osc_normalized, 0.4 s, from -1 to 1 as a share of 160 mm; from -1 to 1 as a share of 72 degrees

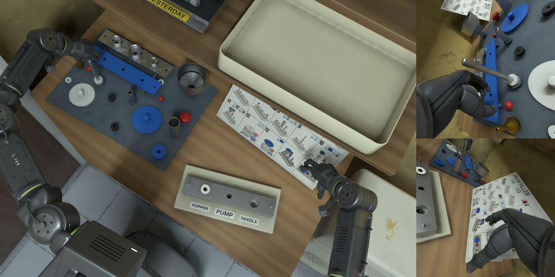R 602 -258 172, 0 0 -100, 50 87 0, 81, tips 13 -11 103, 20 89 104, 5 90 105, -8 33 56, -18 32 51. L 520 585 85, 17 22 -96, -68 73 5, 28, tips 13 -19 105, 20 -60 105, 5 -60 105, -8 -34 56, -18 -33 50. Base. Camera 182 -125 1251, 29 17 -94, 60 -80 5

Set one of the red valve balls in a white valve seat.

[0.002, 0.000, -0.001, -0.002, 0.000, 0.000, -1.00, 0.000, 0.000, 0.000, 0.000, 0.000, 0.000, 0.000, 0.000, 0.000, 0.000, 0.000, 0.000, 0.000, 0.000, 0.000, 0.001, 0.032, -0.109, 0.000, 0.000, 0.000, 0.29, 0.000, 0.000, 0.000, 0.000, 0.000, 0.000, 0.000, 0.000, 0.000, 0.000, 0.000, 0.000, 0.000, 0.000, 0.000, 0.000, 0.000, 0.000]
